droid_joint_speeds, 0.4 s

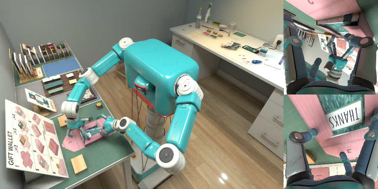R joints 68 14 -53 65 54 -102 33, 528 -83 34, 2 -15 -99, 94 35 -3, 72, tips 0 -44 123, 96 0 109, 0 41 124, -94 0 111. L joints 62 46 -83 122 10 -33 40, 413 -5 83, 43 -77 -47, 15 57 -81, 75, tips 0 45 123, 90 0 114, 0 -43 123, -92 0 112. Torso joints 421. Base. Camera 587 664 881, -43 -62 -66, -82 57 0

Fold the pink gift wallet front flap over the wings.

[-0.07, 0.09, -0.12, 0.40, 0.11, -0.10, 0.18, 0.44, 0.000, 0.004, -0.001, -0.002, 0.000, -0.001, 0.000, 0.000, 0.000, 0.000, 0.000, 0.000, 0.08, 0.03, -0.04, 0.31, 0.41, -0.21, 0.16, 0.36, 0.000, 0.018, 0.003, 0.008, 0.000, -0.004, 0.000, -0.030, 0.004, -0.012, 0.000, -0.011, 0.001, 0.000, 0.000, 0.000]
